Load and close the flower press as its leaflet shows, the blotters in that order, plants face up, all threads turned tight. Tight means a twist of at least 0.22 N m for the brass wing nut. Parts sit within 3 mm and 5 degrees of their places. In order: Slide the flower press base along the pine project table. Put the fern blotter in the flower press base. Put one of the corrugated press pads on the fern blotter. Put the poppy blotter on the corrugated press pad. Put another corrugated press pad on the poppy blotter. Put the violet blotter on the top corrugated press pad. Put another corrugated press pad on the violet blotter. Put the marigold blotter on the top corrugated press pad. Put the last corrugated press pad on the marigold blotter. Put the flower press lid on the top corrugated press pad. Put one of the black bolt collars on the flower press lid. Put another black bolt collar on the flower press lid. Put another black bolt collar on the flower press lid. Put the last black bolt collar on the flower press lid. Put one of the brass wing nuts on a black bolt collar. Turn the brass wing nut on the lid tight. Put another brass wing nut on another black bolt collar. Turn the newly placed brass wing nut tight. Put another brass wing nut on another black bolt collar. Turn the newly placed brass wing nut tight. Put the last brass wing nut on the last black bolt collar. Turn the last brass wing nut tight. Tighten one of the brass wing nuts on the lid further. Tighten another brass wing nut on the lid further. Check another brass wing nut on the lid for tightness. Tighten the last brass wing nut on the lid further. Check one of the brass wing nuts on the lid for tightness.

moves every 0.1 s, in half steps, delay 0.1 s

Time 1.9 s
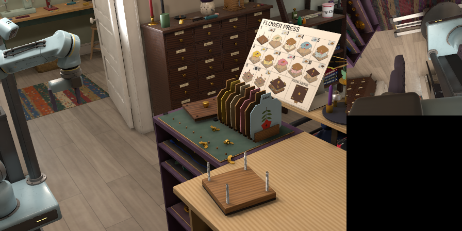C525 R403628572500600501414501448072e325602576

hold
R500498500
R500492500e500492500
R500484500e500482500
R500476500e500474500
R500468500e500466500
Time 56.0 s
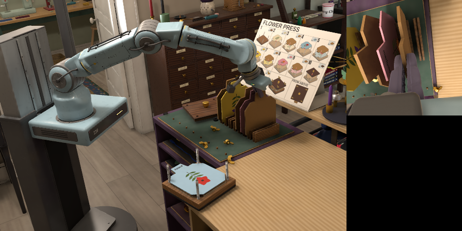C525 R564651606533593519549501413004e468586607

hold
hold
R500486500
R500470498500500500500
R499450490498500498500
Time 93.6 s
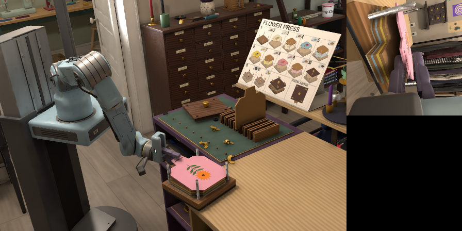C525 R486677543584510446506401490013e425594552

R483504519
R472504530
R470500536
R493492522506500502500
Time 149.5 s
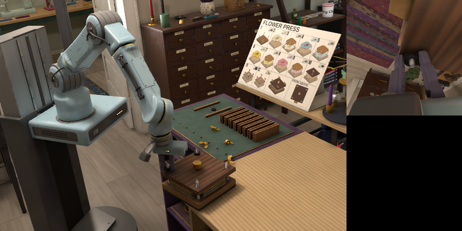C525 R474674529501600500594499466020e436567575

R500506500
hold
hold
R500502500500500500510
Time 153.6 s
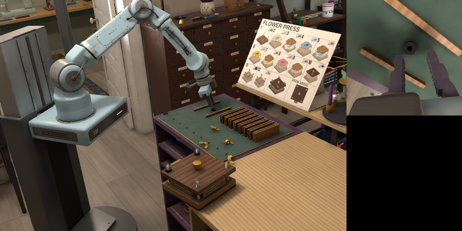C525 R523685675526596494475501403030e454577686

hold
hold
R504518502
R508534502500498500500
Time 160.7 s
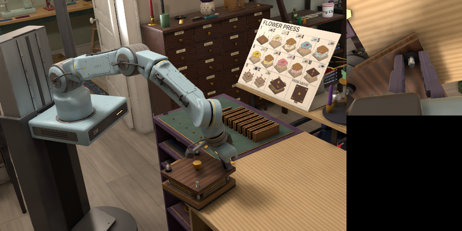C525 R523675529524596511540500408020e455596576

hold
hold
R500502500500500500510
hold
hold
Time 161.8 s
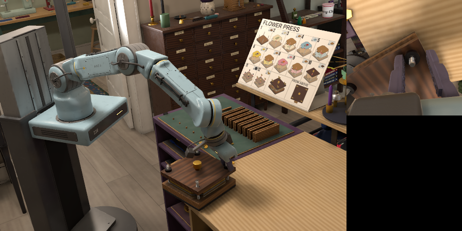C525 R523674529524596511540500408030e455596576

R500458506
R511476527502502502500
R523496559506504506500
R534514610511510513500
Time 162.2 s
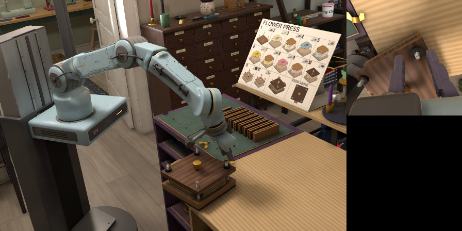C525 R524667534524596512539502408030e455590579

R540518658511514519500e551478593
R534518682509516524500e550472615
R520518687507520526500
R501516676503522526500
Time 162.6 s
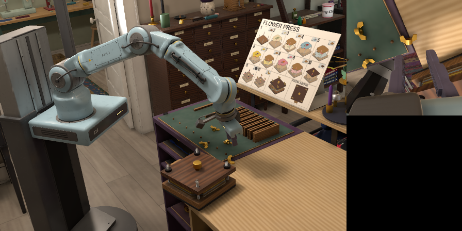C525 R531671568511598518528514405030e464586597

R489514671499522524500
R476510657495522522500
R464510650491524523500e505472628
R457510638487526519500
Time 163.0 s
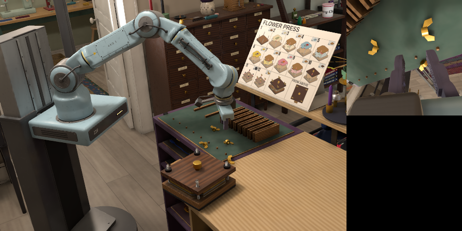C525 R527674608495599514505515401030e469577629

R451510631483526517500
R444510619481528513500
R440512605480528509500
R437512595478528505500
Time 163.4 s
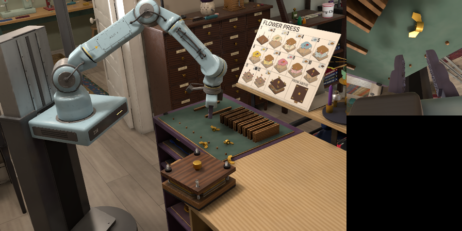C525 R515677634487599503484501401030e464572656

R437512588476528501500
R438514577474528497500e452500619
R438516569474528493500e446508619
R439516563475528487500
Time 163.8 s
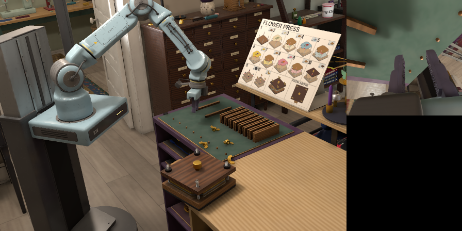C525 R502679650487599489465485407030e457571675

R439516557475530483500
R441516553475530479500
R443516551477528475500
R446514543480528469500
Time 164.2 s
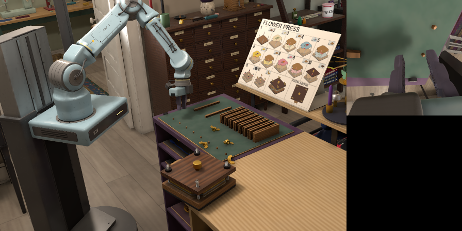C525 R489683663496596473443476421030e443574698

R446514541484528465500
R448512539488526463500
R452510537490524460500
R456508530494522462500
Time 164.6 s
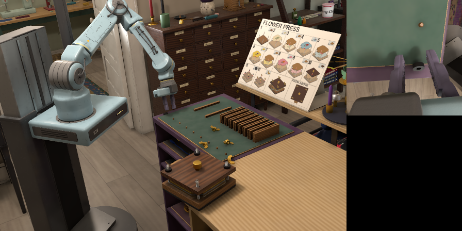C525 R478686671515591461423486438030e424580717

R461504526498518466500
R475502515501512474500
R485502511499506484500
R492502504500504494500
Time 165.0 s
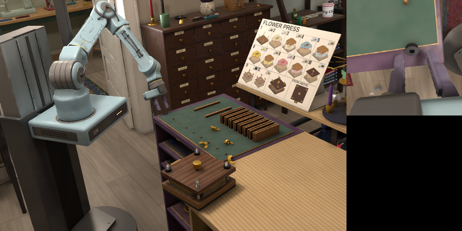C525 R470687676530585457415504447030e407585727

hold
hold
hold
hold
hold
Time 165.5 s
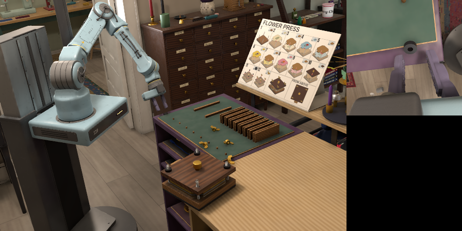C525 R470687677531585457414505448030e405586728

Re513486489
Re521476483
Re521476483
hold
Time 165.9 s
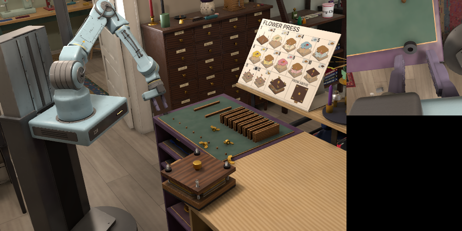C525 R470687677531585457414505448030e407583726

Re515484487
hold
Re513486487
R500502502
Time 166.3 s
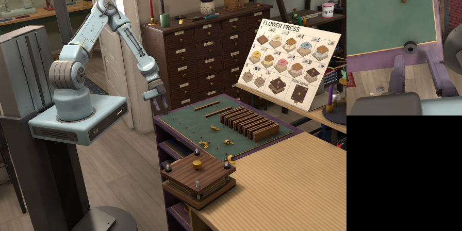C525 R470687676531585457414505448030e410580724

Re511488489
hold
R500500500502498500500e511488489
Re511488489
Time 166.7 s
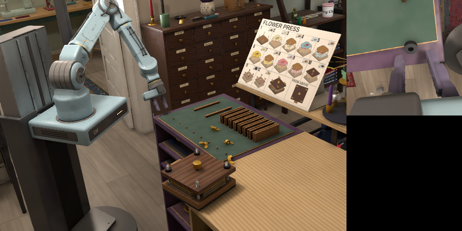C525 R470687677531585457415505448030e412578722

R500500500500500500500
Re508494492
hold
R500500500496496500500
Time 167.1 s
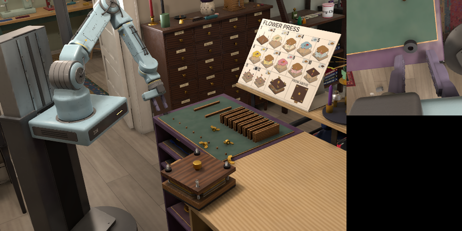C525 R470687677531585457415505448030e415575719

R496502504482484503500e473524525
R494504506472474503500
R494504506468470502500
R496502506472474501500
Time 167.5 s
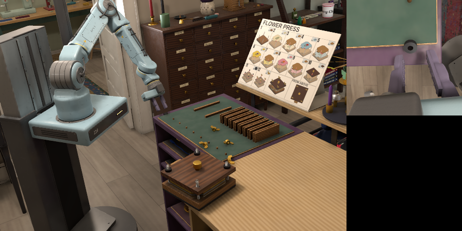C525 R469688677536579450423495437030e409580724

R498500504484486501500
hold
hold
R502504500500506496500
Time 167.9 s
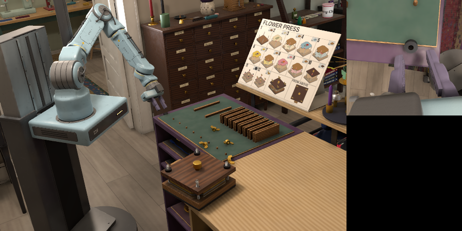C525 R469688678541573446429488431030e402587730

R506506498499514490500
R508508494497522484500e501526510
R510508491497526482500e512526505
R513512487497522484500
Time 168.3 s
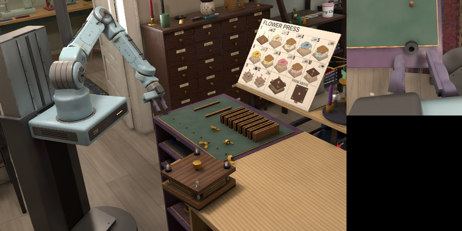C525 R470689677540569440420494440030e402591731

R511516485497516488500
R507514486498510494500
R503508490500504498500
R502504494
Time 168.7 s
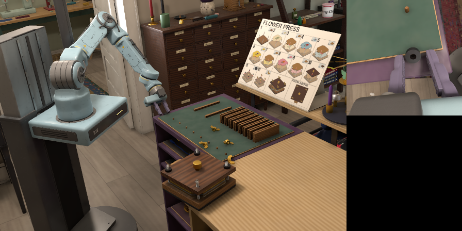C525 R472692674538565434414499449030e404598732

hold
R500500500
hold
R500500500500500500470
R500500500
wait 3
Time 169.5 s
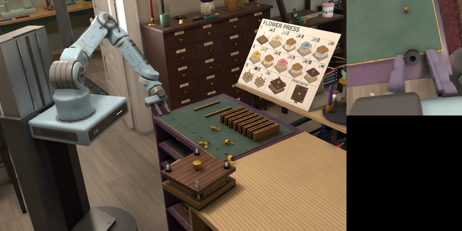C525 R472692674538565435414499449029e404598732

hold
hold
hold
hold
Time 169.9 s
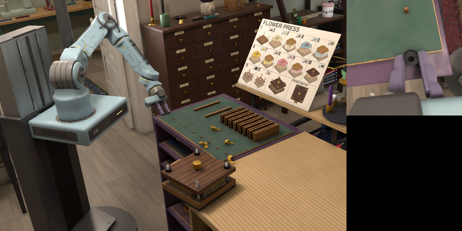C525 R472692674538565435414499449019e404598732

hold
R500488500
R500474500
R508458496500500502500
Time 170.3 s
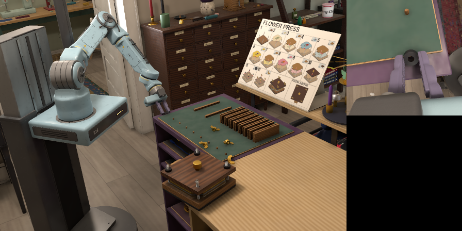C525 R472690674538565435414499449019e404597732

R518452491500500508500
R537462478501502516500
R556478467499504522500
R568490458501504524500
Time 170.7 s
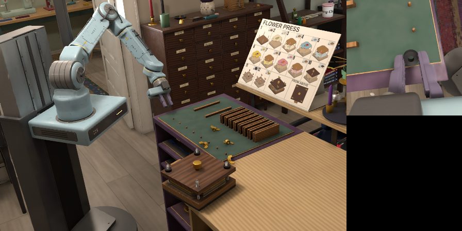C525 R478682671532569435414492450019e410586727

R570490454503502524500
R567490450507502524500
R569490446509502524500
R569490440509502524500
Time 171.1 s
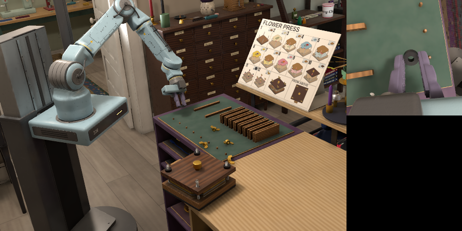C525 R493680661517575436416478451019e432579711

R567488436511502521500
R565490434513502519500
R562490431513500517500
R558490425515500515500
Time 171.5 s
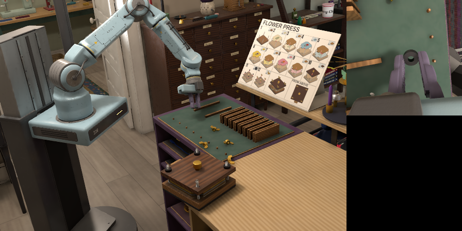C525 R508677646504582443419469450019e450575690

R556490419517500513500
R555490413517498513500
R551492411517498511500
R545492407516498507500
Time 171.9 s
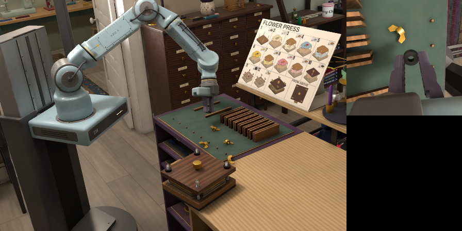C525 R520675628495588453423467445019e462575668

R539494406516498505500
R535494404514498503500
R529494402514500501500
R523494401514500501500
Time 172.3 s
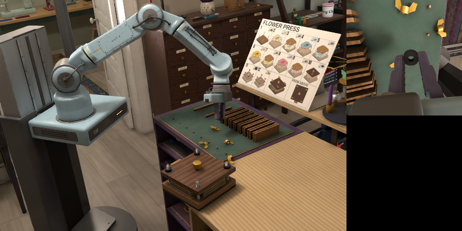C525 R528673607492593464425470441019e469577646

R518494395514498499500
R513496397514498497500
R509492397512498495500
R503494398510498495500
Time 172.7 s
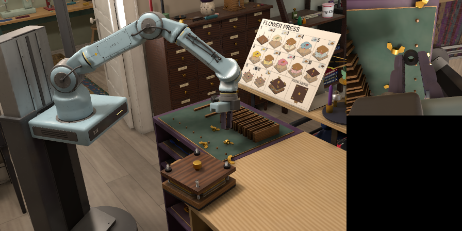C525 R532672585493596474425477437019e470581626

R495496398510498495500
R486494397508498494500
R481492399508498494500
R475492401506498494500
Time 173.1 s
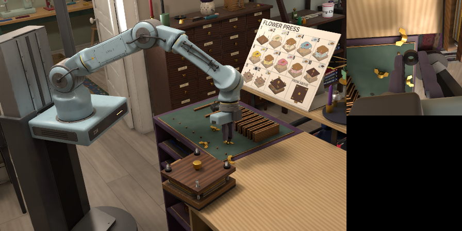C525 R530671562497598480426485435019e467584608

R469494400506498492500
R463494402506498492500
R457492402504498492500
R453492406502498492500
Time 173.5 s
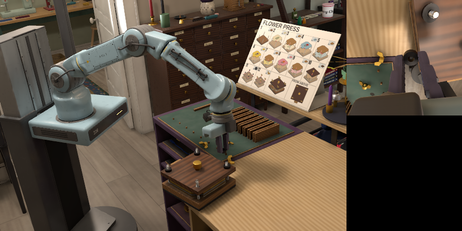C525 R523669540503599485426492433019e461585592

R449490409502498492500
R447490413502498492500
R443490413502498492500
R439490415500498492500
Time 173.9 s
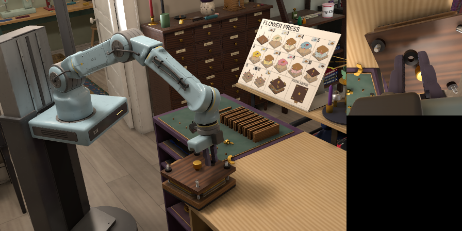C525 R512667520509599486427497432019e452584579

R442494423500498492500
R459504446
R481514475500500498500
R494514494
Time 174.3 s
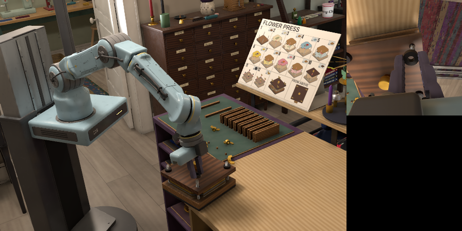C525 R501667506514598486428500431019e443585569

hold
hold
hold
hold
R502502498496500496500
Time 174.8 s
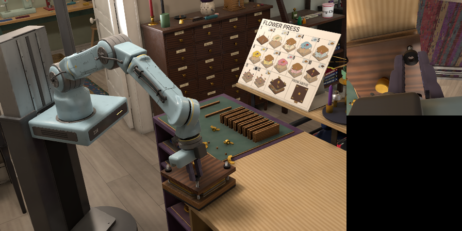C525 R501668506514598486428500431019e443585568

R502506498494500494500
R500508498
R500510500
R500512500
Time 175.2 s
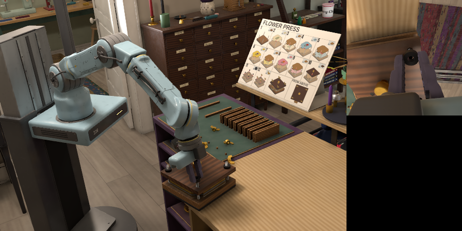C525 R501669505516597483428500431019e442585568

R500500500
hold
hold
hold
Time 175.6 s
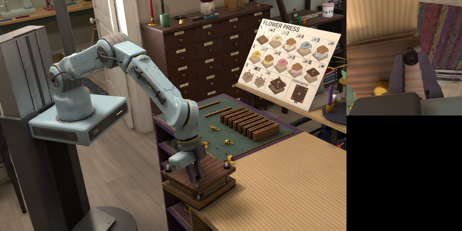C525 R501669505516597483428500431019e442585568

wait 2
R502502500
R502508500
R502512500
R502518500
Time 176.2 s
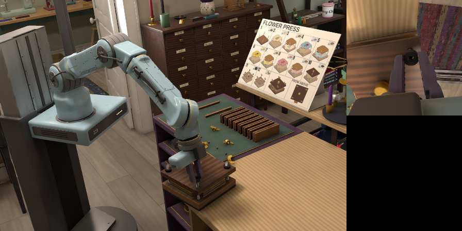C525 R501669505516597483427500431019e442585568

R502502500
hold
hold
hold
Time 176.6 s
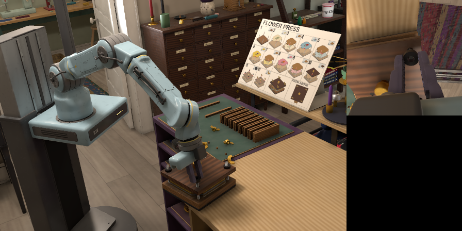C525 R501669506516597483427500431019e442585568

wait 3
R502502498
R502504498
R502506498
R502506498
hold
R502504498
